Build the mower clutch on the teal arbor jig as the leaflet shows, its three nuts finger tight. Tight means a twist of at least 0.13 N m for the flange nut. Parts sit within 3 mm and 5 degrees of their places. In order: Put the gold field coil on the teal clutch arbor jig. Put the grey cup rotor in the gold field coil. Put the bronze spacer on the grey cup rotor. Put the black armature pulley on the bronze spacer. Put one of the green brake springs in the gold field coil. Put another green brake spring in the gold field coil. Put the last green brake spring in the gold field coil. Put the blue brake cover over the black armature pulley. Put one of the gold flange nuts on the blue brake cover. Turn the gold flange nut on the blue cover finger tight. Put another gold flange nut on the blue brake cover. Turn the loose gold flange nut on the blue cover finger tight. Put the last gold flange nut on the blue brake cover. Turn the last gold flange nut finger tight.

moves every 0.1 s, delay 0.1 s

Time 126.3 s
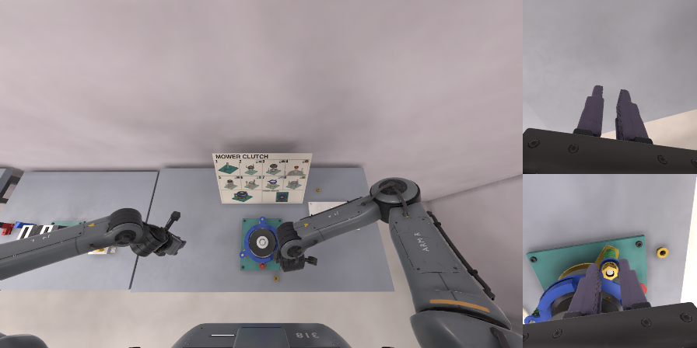C567 R523701242500600500513501401026e585606275 L419688254500600500586500450020e360578233 E500567

R500499500500445500500
R500499501500446499500
R501500500500446499500
R500500499500445500500e493491505
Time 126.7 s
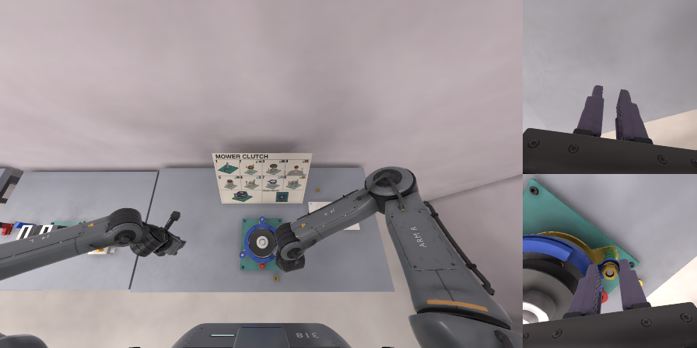C567 R523701242500600500588500452026e578598281 L419688254500600500586500450020e360578233 E500567

R500500500500446500500e497495503
R500500500500446500500e499499501
R500500500500445500500e499499501
R500500500500445500500e500499500
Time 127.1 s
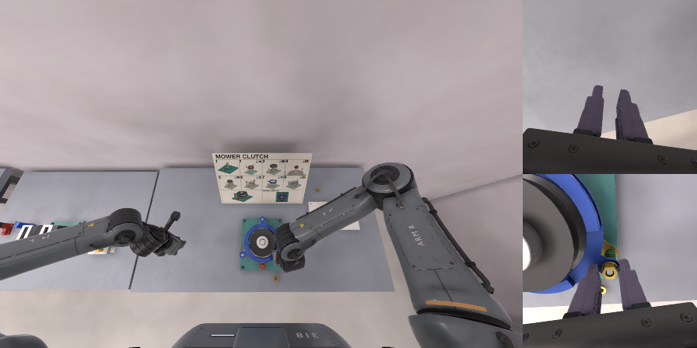C567 R523700242500600500594500533026e577597282 L419688254500600500586500450020e360577233 E500567

R500500500500446500500e500499500
R500500500500446500500e503503498
R500500500500446500500
R500500500500445500500e501500500
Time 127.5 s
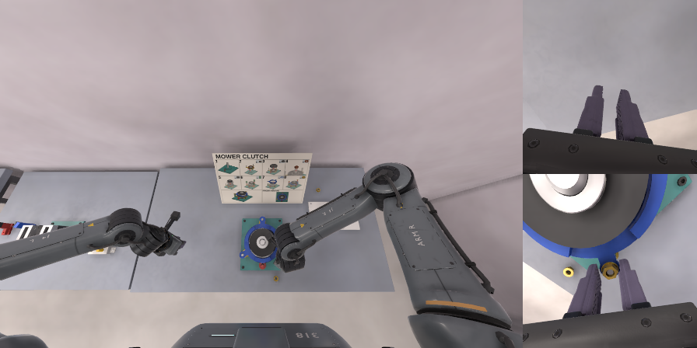C567 R524701241500600500540500592026e577597282 L419688254500600500586500450020e360577233 E500567

R499499501500445500500
R500500500500446500500e501501499
R500500500500446500500e501500500
R501500499500447500500e501501499
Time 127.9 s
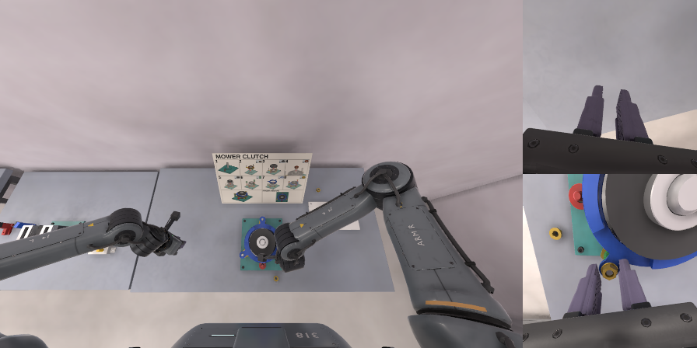C567 R524701242500600500459500591026e577597282 L419688254500600500586500450020e360578233 E500567

R499500501500451500500e499499501
R500500500500459500474
R500500500500476500500
hold
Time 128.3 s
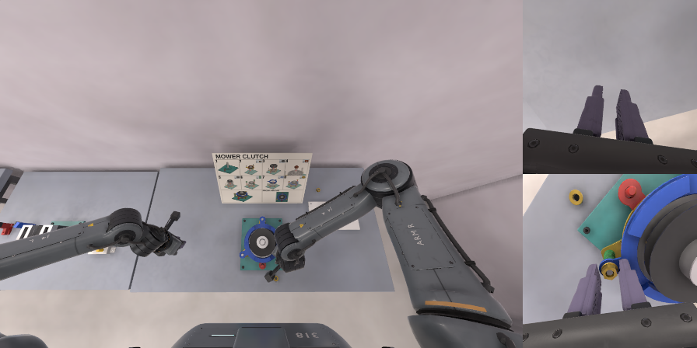C567 R523701242500600500416500555026e576596282 L419688254500600500586500450020e360578233 E500567

R500500500500501500500
R500500500500505500500
R500500500500519500500
R500500500500534500500
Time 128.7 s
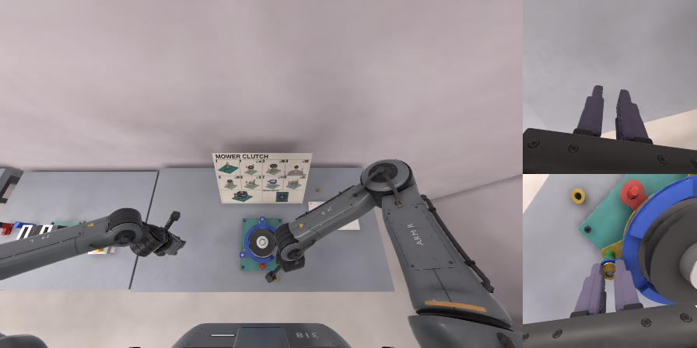C567 R523701242500600500423500563016e576596282 L419688254500600500586500450020e360577233 E500567

R500500500500546500500
R500500500500552500500
R500500500500554500500
R500500500500554500500
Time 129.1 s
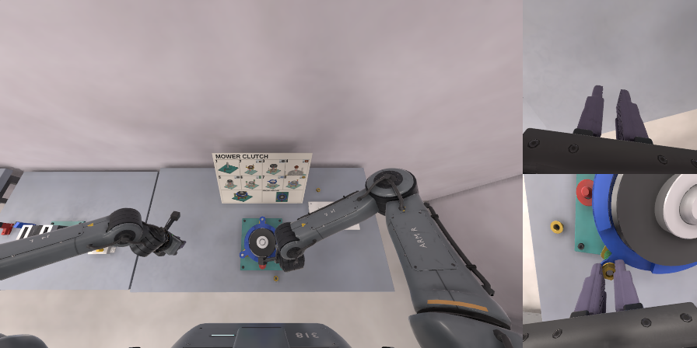C567 R523701242500600500487500599016e582602278 L419688254500600500586500450020e360577233 E500567

R500500500500554500500
R500500500500554500500
R500500499500555500500
R500500499500555500500
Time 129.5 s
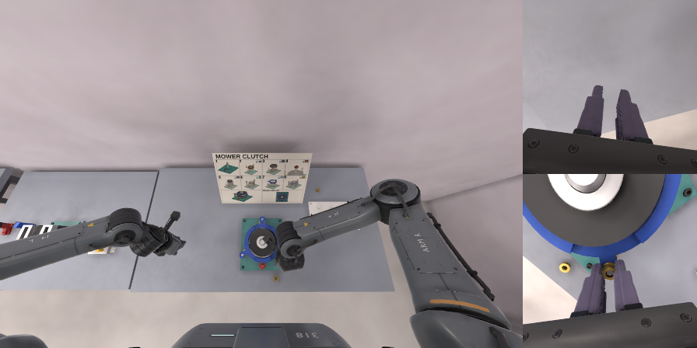C567 R523701242500600500565500576016e586608274 L419688254500600500586500450020e360577233 E500567

R500500499500554500500e506507493
R500500499500554500500e501499500
R500500499500555500500
R500500499500555500500e500499502
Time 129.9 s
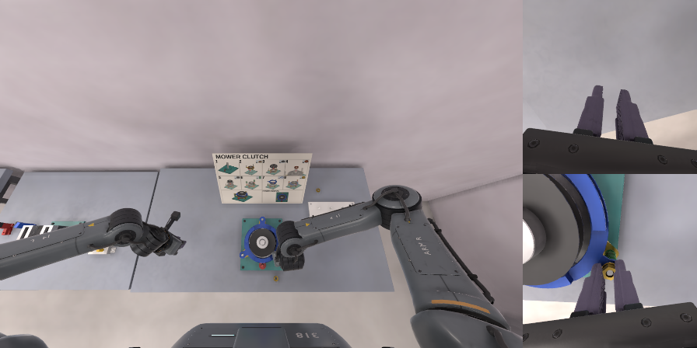C567 R523701242500600500600500504016e588611271 L419688254500600500586500450020e360578233 E500567

R500500499500554500500e499499502
R500500499500554500500e498497503
R500500499500555500500e500500500
R500500499500554500500e500500500
